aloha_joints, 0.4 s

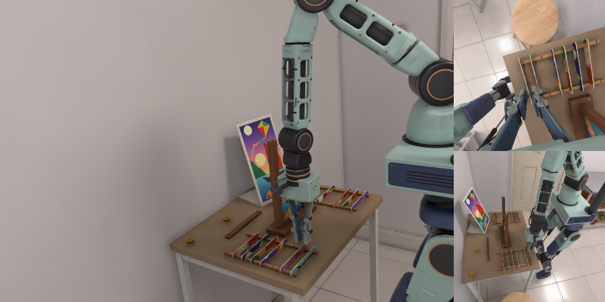R joints -30 44 6 130 -37 7 -19, 311 198 83, 0 0 -100, 100 0 0, 14. Torso joints 419. Base. Camera -227 1105 703, 61 -72 -32, -78 -61 -12
[-0.523, 0.776, 0.096, 2.273, -0.652, 0.115, -0.333, 0.10, 0.419, 0.000, 0.000, 0.000]

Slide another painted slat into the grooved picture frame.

[-0.619, 0.853, 0.054, 2.227, -0.633, 0.072, -0.288, 0.10, 0.419, 0.000, 0.000, 0.000]
